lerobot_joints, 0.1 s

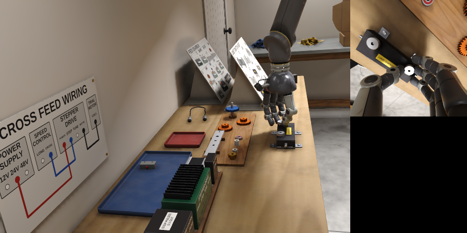R joints 27 42 9 116 -22 27 16, 504 -160 57, 0 0 -100, 87 -49 0, 20, tips 0 -21 175, 30 15 176, 0 22 178, -30 15 176. Torso joints 881. Base. Camera -36 990 520, 64 -70 -32, -76 -64 -11
{"j1.pos": 27.1, "j2.pos": 41.6, "j3.pos": 8.6, "j4.pos": 116.2, "j5.pos": -22.0, "j6.pos": 26.8, "j7.pos": 16.0, "grip.pos": 13, "thumb_x.pos": 0.0, "thumb_y.pos": -21.2, "thumb_z.pos": 175.2, "index_x.pos": 30.3, "index_y.pos": 15.3, "index_z.pos": 176.2, "middle_x.pos": 0.0, "middle_y.pos": 22.2, "middle_z.pos": 178.3, "ring_x.pos": -30.3, "ring_y.pos": 15.0, "ring_z.pos": 176.2, "t1.pos": 880.9, "forward.pos": 0.0, "left.pos": 0.0, "turn_left.pos": 0.0}

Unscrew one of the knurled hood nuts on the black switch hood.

{"j1.pos": 31.8, "j2.pos": 42.3, "j3.pos": 14.0, "j4.pos": 115.9, "j5.pos": -31.0, "j6.pos": 28.2, "j7.pos": -3.7, "grip.pos": 4, "thumb_x.pos": 0.0, "thumb_y.pos": -11.4, "thumb_z.pos": 171.6, "index_x.pos": 30.3, "index_y.pos": 14.9, "index_z.pos": 176.0, "middle_x.pos": 0.0, "middle_y.pos": 13.1, "middle_z.pos": 175.4, "ring_x.pos": -30.3, "ring_y.pos": 14.7, "ring_z.pos": 176.0, "t1.pos": 880.9, "forward.pos": 0.1, "left.pos": 0.0, "turn_left.pos": 0.0}
